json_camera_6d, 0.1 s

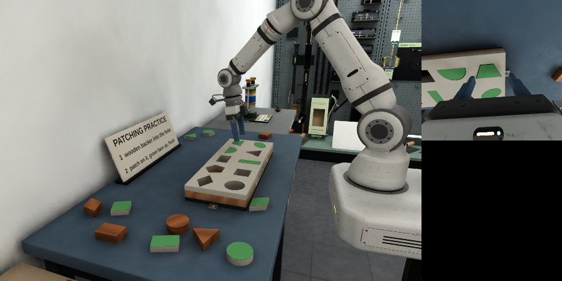R 113 -23 1143, 19 95 25, 35 -30 89, 76. Base. Camera 420, -1 -95 -32
{"arm": {"position": [0.113, -0.023, 1.143], "rotation": [-0.916, 0.085, 0.393, 0.352, -0.303, 0.886], "gripper": 0.076}, "base": [0.000, 0.000, 0.000]}

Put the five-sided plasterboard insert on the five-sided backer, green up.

{"arm": {"position": [0.093, -0.043, 1.180], "rotation": [-0.916, 0.047, 0.398, 0.368, -0.296, 0.881], "gripper": 0.076}, "base": [0.000, 0.000, 0.000]}
